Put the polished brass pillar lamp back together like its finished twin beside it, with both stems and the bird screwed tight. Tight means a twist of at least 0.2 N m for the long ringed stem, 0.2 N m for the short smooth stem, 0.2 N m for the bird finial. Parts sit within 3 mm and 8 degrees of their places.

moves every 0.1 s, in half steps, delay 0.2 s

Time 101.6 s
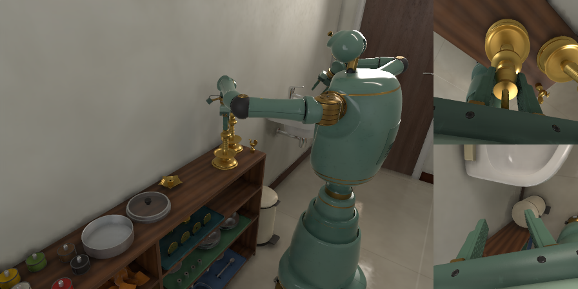C527 R659639707462587532586546478056e744584656 L515651597502600499530501595031e527599527

L497498502503616498500
L497498502503616498500
L497498502505616496500
L497498502505618496500
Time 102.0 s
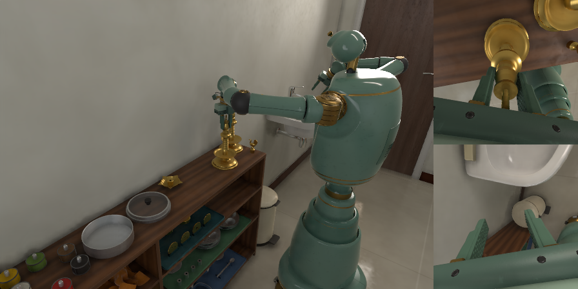C527 R659639707462587532586546478056e744584656 L515651597501600498593500537031e527594527

L498498501503616498500
L498498501502616499500
L498498501500616497500e501494504
L498498501500616497500
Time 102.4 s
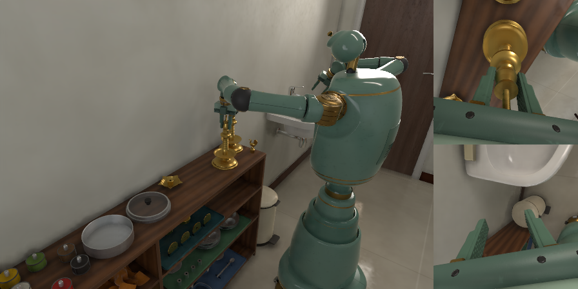C527 R659639707462587532586546478056e744584656 L514652597501600500586499450031e527591526

L498498501500618497500
L498498501500616497500
L498498501502608499500
L498496501500568500500
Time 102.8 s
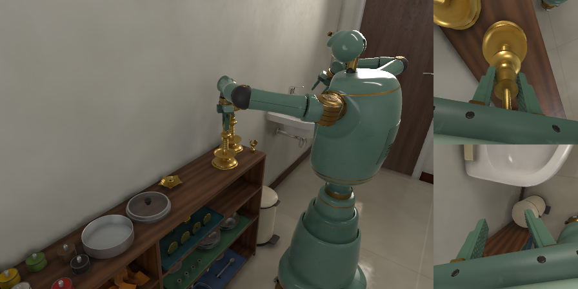C527 R659639707462587532586546478056e744584656 L514652597502600500514499401031e527589527

hold
hold
hold
L500496500500498500512
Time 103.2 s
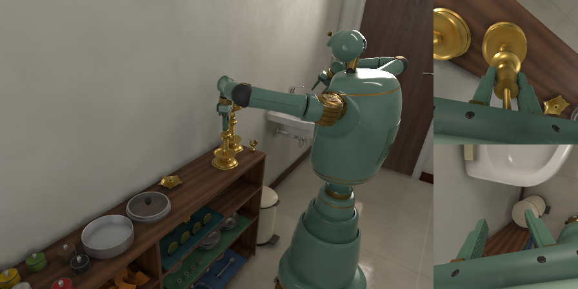C527 R659639707462587532586546478056e744584656 L514652597502600499474500404031e527587527

L500496500500490500500
L500498500501448502500
L500500500500404503500
L500500497498386501500
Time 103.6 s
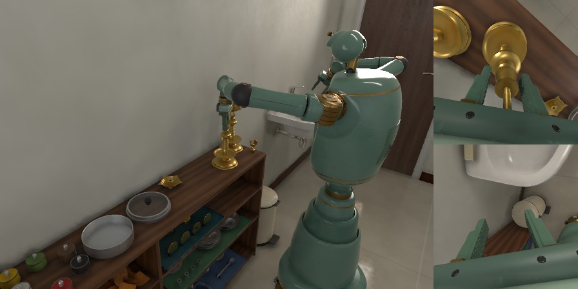C527 R659639707462587532586546478056e744584656 L514651597502600500482500402043e527587527

L502500499498384501500
L500500500498384501500
L501500502498384501500
L500500500498384501500
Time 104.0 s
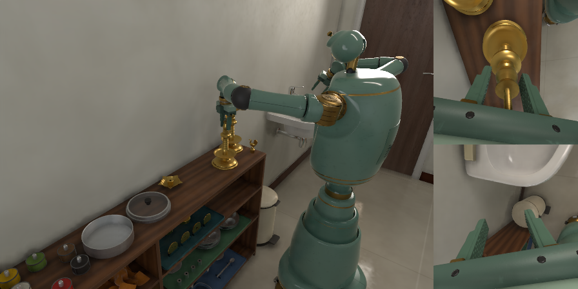C527 R659639707462587532586546478056e744584656 L514651597501600499563499423043e527590527

L502498499500384503500
L502500499500386503500
L502500499498384501500
L500500500498382501500
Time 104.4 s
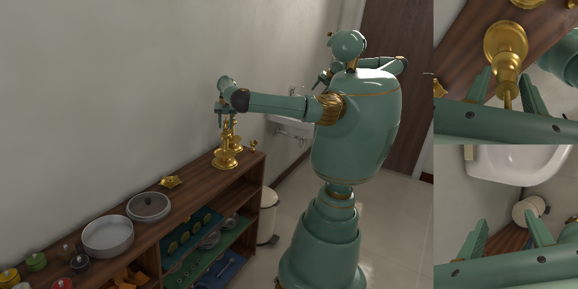C527 R659639707462587532586546478056e744584656 L514651597501600500600499501043e527593527

L500498500498384501500
L502500499498384501500
L502500499498384501500
L502500499498384501500e500524500
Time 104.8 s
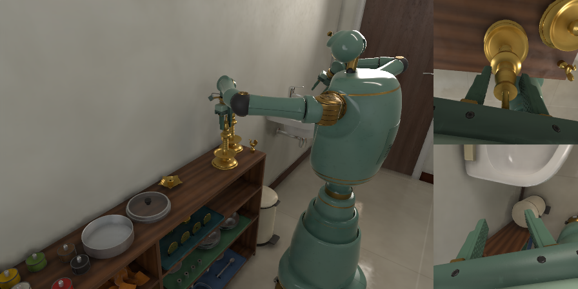C527 R659639707462587532586546478056e744584656 L514651597502600500561499579043e527596526

L500500500497382502500
L500500500497384502500
L500500500498384501500
L502500499498386501500
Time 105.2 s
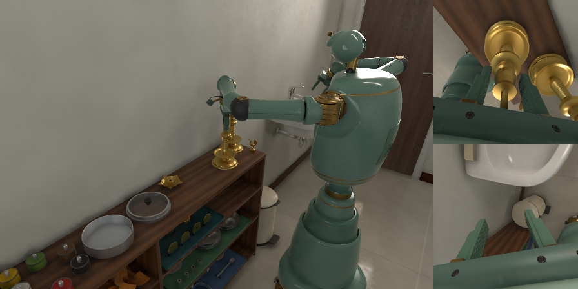C527 R659639707462587532586546478056e744584656 L514651597502600499476501597043e527601526

L502500499498386501500
L502500499498384501500
L500500500498384501500
L501500502498384501500
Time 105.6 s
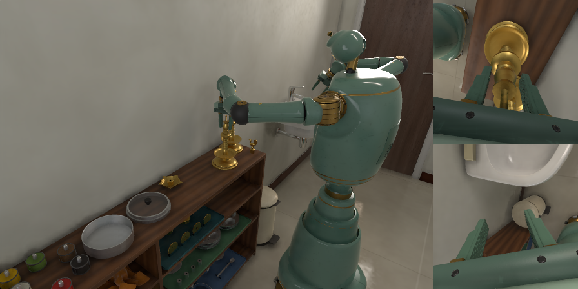C527 R659639707462587532586546478056e744584656 L514651597502600500409501542043e527605527

L503500500498394501476
L502498499498436501500
L500498497500488500500
L502498499500548500500
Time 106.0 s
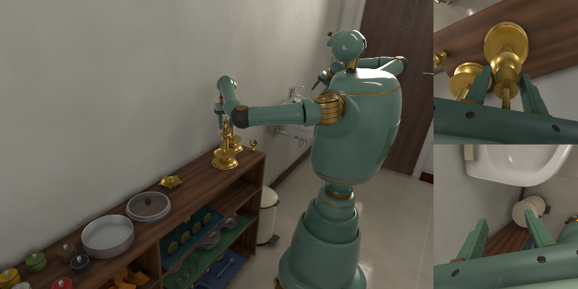C527 R659639707462587532586546478056e744584656 L514652597501600500407501463031e528610527

L500498500502596499500e497486500
L500498500500614497500
L499498498502616499500
L499498498502616499500
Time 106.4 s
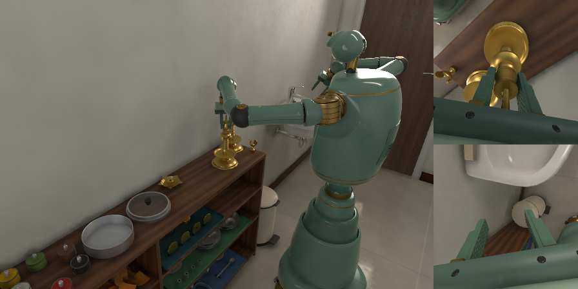C527 R659639707462587532586546478056e744584656 L514652597501600500400501507031e527609527

L499498498502616499500
L499498498500618497500
L497498500500618497500
L497498500502616499500
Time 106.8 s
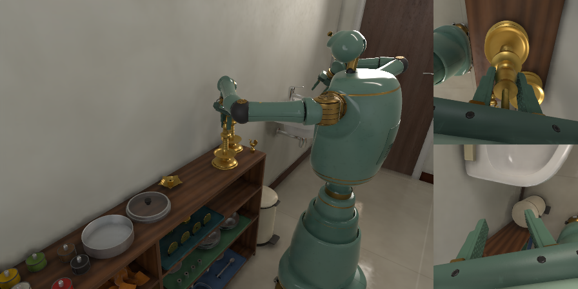C527 R659639707462587532586546478056e744584656 L515652597501600500444501583031e527604526

L497498500502616499500
L497498500502616499500
L496498501502616499500
L496498501504616499500
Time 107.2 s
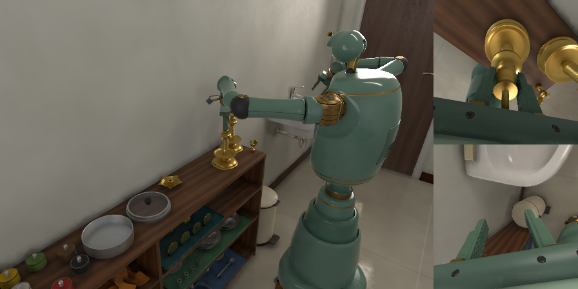C527 R659639707462587532586546478056e744584656 L515652597502600499530500595031e527599526

L497498502504616499500
L497498502503616498500
L497498502503618498500
L497496502505618496500
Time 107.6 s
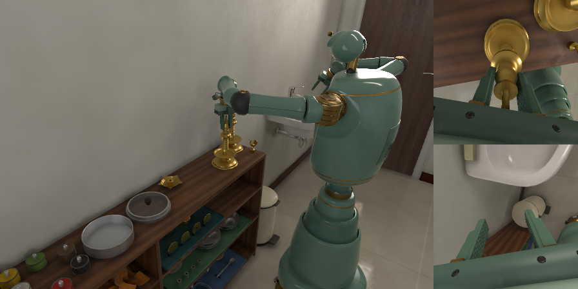C527 R659639707462587532586546479056e744584656 L515652597501600499593500537031e527595527

L498496501502616496500
L498496501502616496500
L498496501502616496500
L498496501500616497500
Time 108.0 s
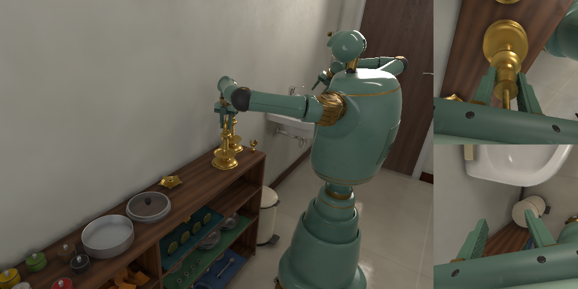C527 R659639707462587532586546478056e744584656 L514652597501600500586499449031e527591526

L498496501500616497500
L498496501500616497500
L498496501500608500512
L498496501500564500500
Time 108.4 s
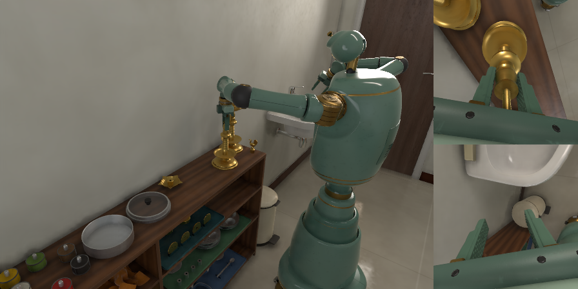C527 R659639707462587532586546478056e744584656 L514652597502600500514500401031e527588527

L502498499500512500500
L502500499500452500500
L502500499498404501500e498518497
L499500498498386501500
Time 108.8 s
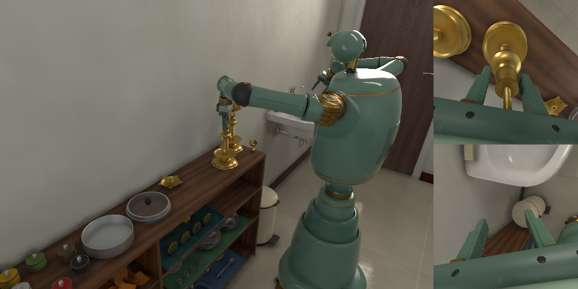C527 R659639707462587532586546478056e744584656 L514652597501600500482500402043e527587527

L500500500498384501500
L500500500498384501500
L502500499498384501500
L502498499500382503500
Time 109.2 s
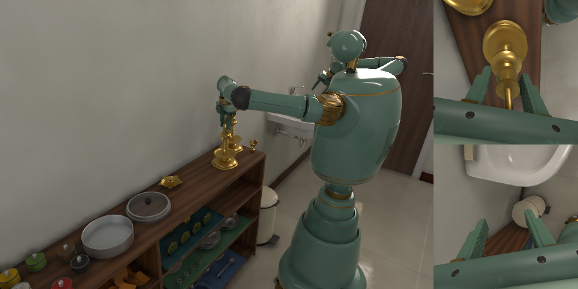C527 R659639707462587532586546478056e744584656 L514652597502600499563498422043e527590527

L502500499500384503500
L500500500498384501500
L500498500498384501500
L502500499498384501500
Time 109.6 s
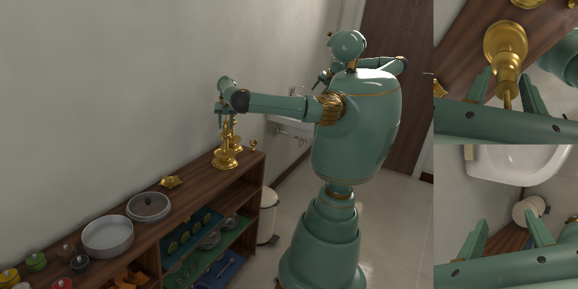C527 R659639707462587532586546478056e744584656 L514652597502600500600498501043e527593526

L502500499498384501500
L500500500498384501500
L500500500498384501500
L502500499497384502500
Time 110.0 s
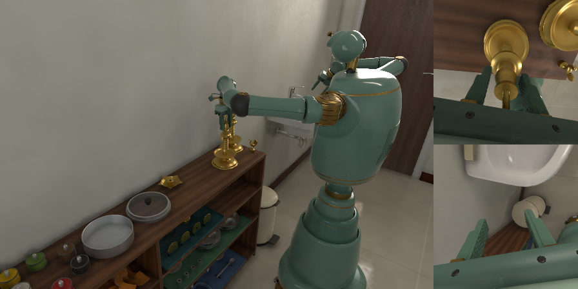C527 R659639707462587532586546478056e744584656 L514652597502600500561499579043e527596526

L502498499497384502500
L503500500498384501500
L500500500498384501500
L500500500498384501500
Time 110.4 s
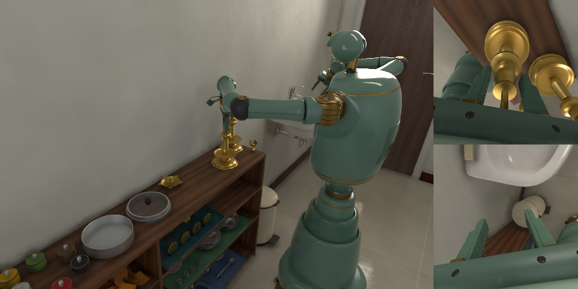C527 R659639707462587532586546478056e744584656 L514652597502600500476501597043e527600526

L502500499498386501500
L502500499498384501500e504530505
L502500499498384501500
L500500500498384501500
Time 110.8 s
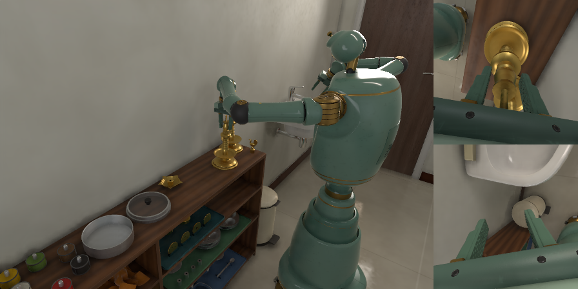C527 R659639707462587532586546478056e744584656 L514652597502600500409502542043e527604526

L501500502497392502476
L502500499498434501500
hold
hold
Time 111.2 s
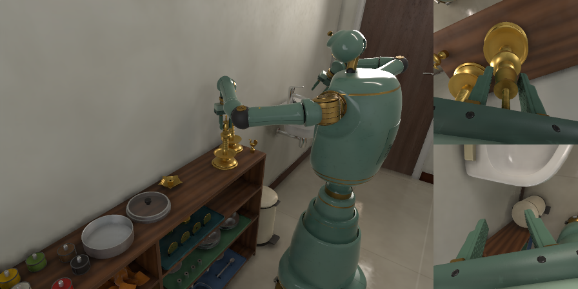C527 R659639707462587532586546478056e744583656 L514652597501600500407501463031e528610528

hold
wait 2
L502498499500550497500
L502498499500600497500
L502498499502616499500
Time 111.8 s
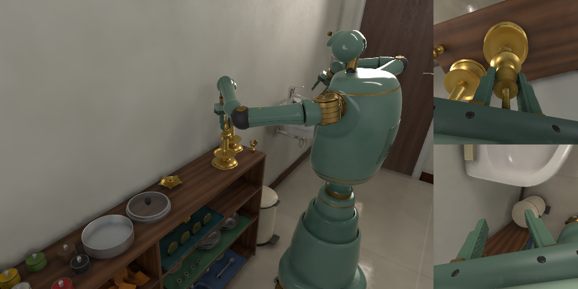C527 R659639707462587532586546478056e744583656 L514652597501600500409501459031e528611528

L499498498503618498500
L499498498502616496500
L499498498500616497500
L499498498500616497500
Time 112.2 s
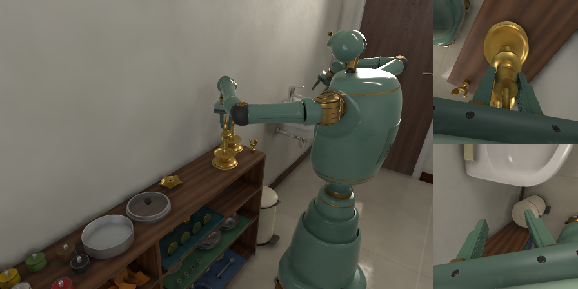C527 R659639707462587532586546478056e744583656 L514652597501600500408501540031e527606527

L497498500502616499500
L497498500502616499500
L497498500502618499500
L496498501502616499500
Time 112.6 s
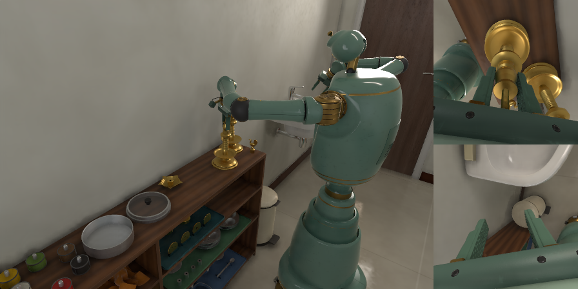C527 R659639707462587532586546478056e744583656 L515652597502600500474501597031e527601526

L496498501503616500500
L496498501504616499500
L497498502504616499500
L497498502504618499500
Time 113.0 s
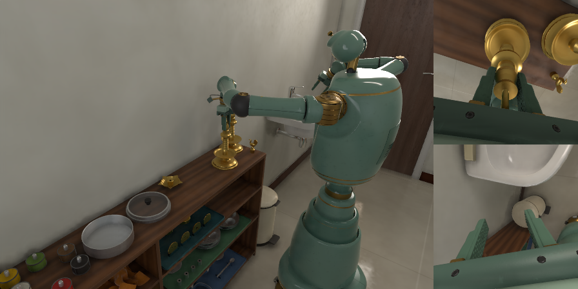C527 R659639707462587532586546478056e744583656 L515652597502600498559500580031e527596527

L497498502503618498500
L497498502502616496500
L497498502502616496500e500496500
L498498501502616496500
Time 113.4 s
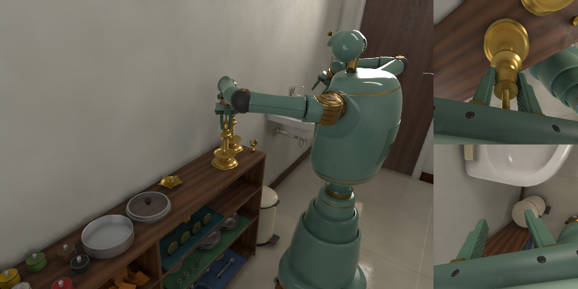C527 R659639707462587532586546479056e744583656 L515652596500600499600500503031e527592527

L498498501502616496500
L498496501502616496500
L498496501500618497500
L498496501500616497500
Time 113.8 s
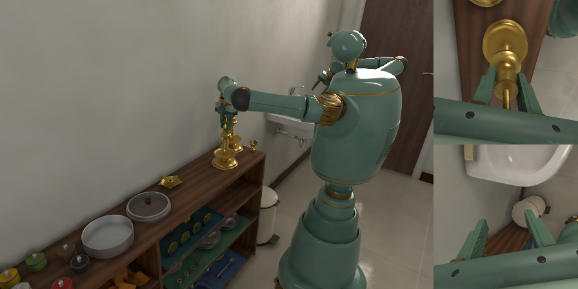C527 R659639707462587532586546478056e744584656 L514652597501600500565499424031e527591526

L500496500502608499512
L500496500500564500500
L500496500500512500500
L500498500500456500500
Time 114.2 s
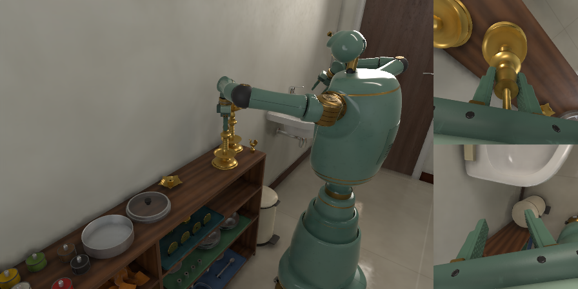C527 R659639707462587532586546478056e744584656 L514652597502600500483500401036e527588527

L500500500498414501500
L500500500498398501500
L502500499498394501500
L502500499500394503500
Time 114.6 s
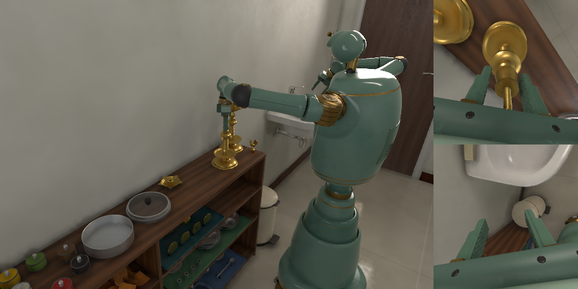C527 R659639707462587532586546478056e744584656 L514652597502600499509499400043e527588527

L500500500500394503500
L502500499500396500500
L502500499498402501476
L502500499498440501500
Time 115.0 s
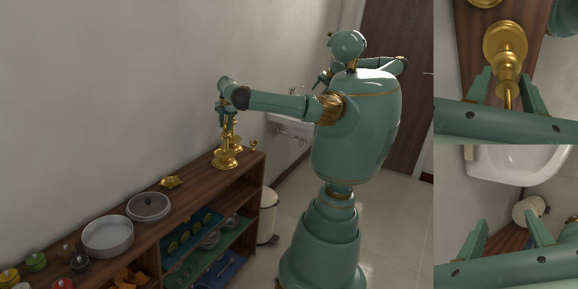C527 R659639707462587532586546478056e744584656 L514652597501600499579499438043e527591527

L500500500500488500500
L500498500502538499500
L500498500502574499500
L497498500503586500500
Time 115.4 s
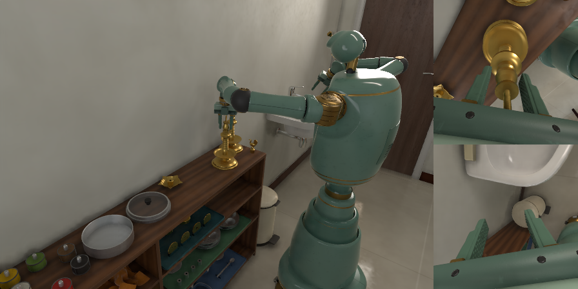C527 R659639707462587532586546478056e744584656 L514652597502600499598498479043e527592527

L497498500503588500500
L497498500502590499500
L497498500500590500500
L497498500501588502500
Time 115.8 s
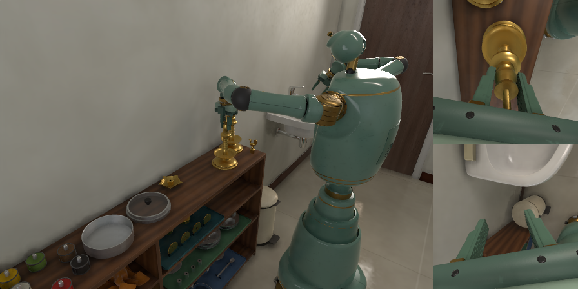C527 R659639707462587532586546478056e744584656 L515652597502600500567498426031e527590527

L497498500503584500500
L500498500502554499500
L500498500500520500500
hold
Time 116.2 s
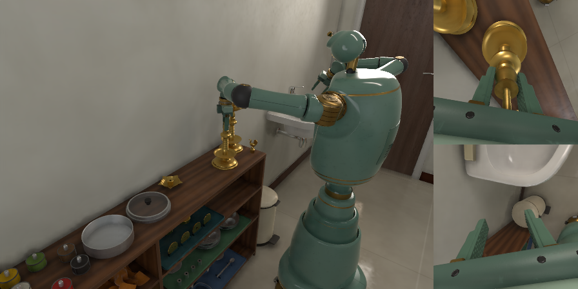C527 R659639707462587532586546478056e744584656 L514652597502600500508500400031e527588527

hold
L500498500500504500527
hold
hold
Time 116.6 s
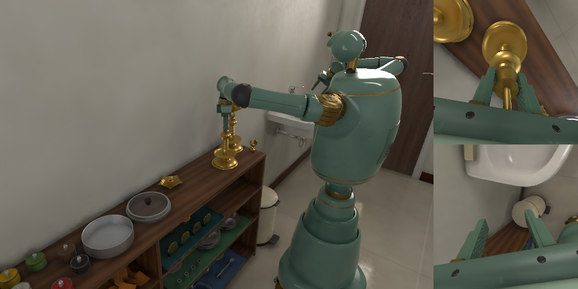C527 R659639707462587532586546478056e744584656 L514652597502600500501499400031e527588527

hold
L502496499
L500480500
L497464500501496502500
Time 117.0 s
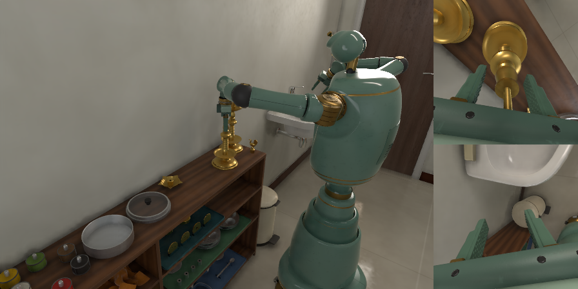C527 R659639707462587532586546478056e744584656 L514652597502600499500499400058e527588527

L485458497504480505500
L469458494506464508500
L456468489509450508500
L448482483510438510479
